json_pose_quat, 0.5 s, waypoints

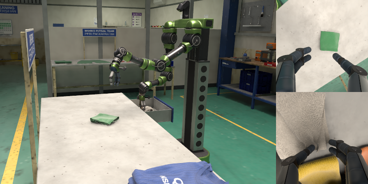R 403 -91 679, 1 17 -99, 4 99 17, 36, tips 0 -27 146, 12 26 146, -12 25 147. L 796 396 1053, 11 12 -99, 64 75 16, 56, tips 0 37 145, 12 -36 147, -12 -36 147. Base. Camera 1231 2202 1441, -31 -92 -23, -95 32 1
{"right": {"position": [0.403, -0.091, 0.679], "rotation": [0.005, 0.020, 0.996, 0.084], "gripper": 0.036, "thumb": [0.000, -0.027, 0.146], "index": [0.012, 0.026, 0.146], "middle": [-0.012, 0.025, 0.147]}, "left": {"position": [0.796, 0.396, 1.053], "rotation": [0.029, 0.342, 0.936, 0.075], "gripper": 0.056, "thumb": [0.000, 0.037, 0.145], "index": [0.012, -0.036, 0.147], "middle": [-0.012, -0.036, 0.147]}, "base": [0.000, 0.000, 0.000]}

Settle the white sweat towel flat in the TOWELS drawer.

{"right": {"position": [0.402, -0.091, 0.690], "rotation": [0.004, 0.020, 0.997, 0.075], "gripper": 0.033, "thumb": [0.000, -0.025, 0.146], "middle": [-0.012, 0.026, 0.147]}, "left": {"gripper": 0.057, "thumb": [0.000, 0.038, 0.145]}}
